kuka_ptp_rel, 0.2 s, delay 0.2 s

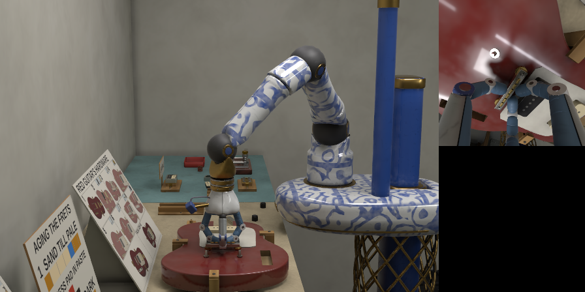R joints -70 47 -30 95 30 47 116, 391 374 60, 0 0 -100, 1 -100 0, 15, tips 0 -18 133, 12 8 132, -12 8 132. Torso joints 591. Base. Camera 387 1869 600, 1 -98 -19, -100 -1 -1

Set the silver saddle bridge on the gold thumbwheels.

GRIP(29.2)
SET_thumb({thumb_x 0.0, thumb_y -4.7, thumb_z -0.1})
SET_index({index_x 6.5, index_y 3.4, index_z 0.9})
SET_middle({middle_x -5.5, middle_y 3.5, middle_z 0.8})
